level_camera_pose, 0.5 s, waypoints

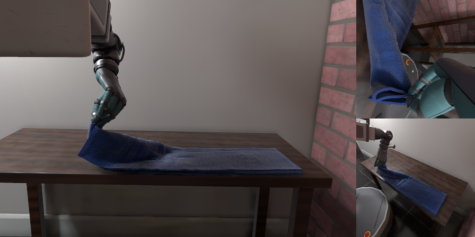R -201 183 723, -47 77 -43, 83 23 -51, 0, tips 17 41 121, 21 56 121, 5 51 119, -13 58 119, -28 75 108. Camera 310, 1 23 97, 100 -3 0
R450546431453577457583523449000t500500500i500500500m500500500r500500500l500500500

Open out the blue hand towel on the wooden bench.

R452546421445569453579524443001t502508497i499493498m500498499
